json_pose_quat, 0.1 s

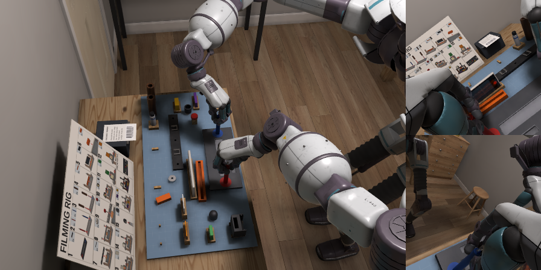R 648 -113 111, -5 6 -100, -55 83 7, 0, tips 14 52 151, 35 71 153, 8 66 152. L 643 102 113, 8 0 -100, -99 12 -8, 0, tips 28 -50 152, 34 -71 154, 8 -65 151. Base. Camera 828 760 1167, -9 -60 -79, -99 13 1
{"right": {"position": [0.648, -0.113, 0.111], "rotation": [0.015, 0.290, -0.956, -0.034], "gripper": 0.000, "thumb": [0.014, 0.052, 0.151], "index": [0.035, 0.071, 0.153], "middle": [0.008, 0.066, 0.152]}, "left": {"position": [0.643, 0.102, 0.113], "rotation": [0.032, -0.662, 0.748, -0.026], "gripper": 0.000, "thumb": [0.028, -0.050, 0.152], "index": [0.034, -0.071, 0.154], "middle": [0.008, -0.065, 0.151]}, "base": [0.000, 0.000, 0.000]}

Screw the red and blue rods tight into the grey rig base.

{"right": {"position": [0.648, -0.109, 0.112], "rotation": [0.007, 0.185, -0.982, -0.042], "thumb": [0.024, 0.074, 0.142], "index": [0.031, 0.061, 0.150], "middle": [0.008, 0.059, 0.148]}, "left": {"position": [0.646, 0.102, 0.116], "rotation": [0.025, -0.573, 0.818, -0.037], "thumb": [0.025, -0.072, 0.142], "index": [0.031, -0.059, 0.150], "middle": [0.008, -0.061, 0.149]}}
